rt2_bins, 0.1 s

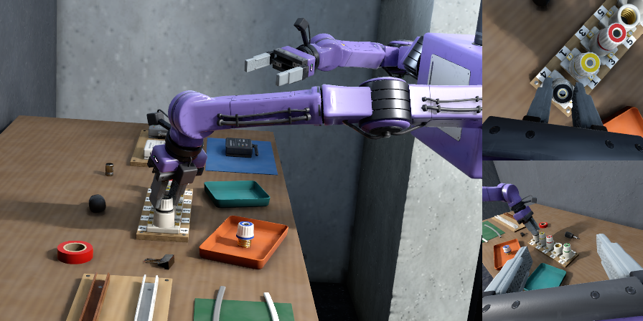R 474 -235 1064, 82 54 -16, 56 -82 13, 94. L 726 115 878, 18 -39 -90, -91 -41 0, 30. Camera 864 1572 1412, -18 -94 -29, -98 17 7

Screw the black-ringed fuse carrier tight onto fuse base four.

0 128 128 128 128 128 128 0 128 128 128 128 128 128 254
